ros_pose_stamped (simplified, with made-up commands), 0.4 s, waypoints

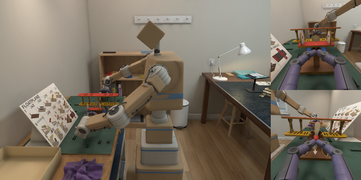R 445 -234 103, 0 100 0, 100 0 0, 0, tips 0 -7 146, 0 7 147. L 445 107 107, 0 -100 0, -100 0 0, 0, tips 0 9 145, 0 -5 146. Base. Camera 127 1319 667, 3 -95 -31, -100 -3 -1
right_pose: {position: {x: 0.4447, y: -0.2335, z: 0.1031}, orientation: {x: -0.497, y: -0.501, z: -0.501, w: 0.501}}
right_gripper: {position: 0.0000}
right_thumb: {thumb_x: 0.0000, thumb_y: -0.0070, thumb_z: 0.1462}
right_index: {index_x: 0.0000, index_y: 0.0073, index_z: 0.1471}
left_pose: {position: {x: 0.4454, y: 0.1069, z: 0.1074}, orientation: {x: 0.500, y: -0.501, z: 0.498, w: 0.501}}
left_gripper: {position: 0.0000}
left_thumb: {thumb_x: 0.0000, thumb_y: 0.0087, thumb_z: 0.1450}
left_index: {index_x: 0.0000, index_y: -0.0047, index_z: 0.1460}
base: {forward: 0.0000, left: 0.0000, turn_left: 0.000}

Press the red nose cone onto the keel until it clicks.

right_pose: {position: {x: 0.4447, y: -0.2284, z: 0.1041}, orientation: {x: -0.502, y: -0.497, z: -0.500, w: 0.501}}
right_thumb: {thumb_x: 0.0000, thumb_y: -0.0027, thumb_z: 0.1445}
right_index: {index_x: 0.0000, index_y: 0.0020, index_z: 0.1442}
left_pose: {position: {x: 0.4461, y: 0.0996, z: 0.1087}, orientation: {x: 0.501, y: -0.501, z: 0.497, w: 0.500}}
left_gripper: {position: 0.0002}
left_thumb: {thumb_x: 0.0000, thumb_y: 0.0063, thumb_z: 0.1441}
left_index: {index_x: 0.0000, index_y: -0.0008, index_z: 0.1441}
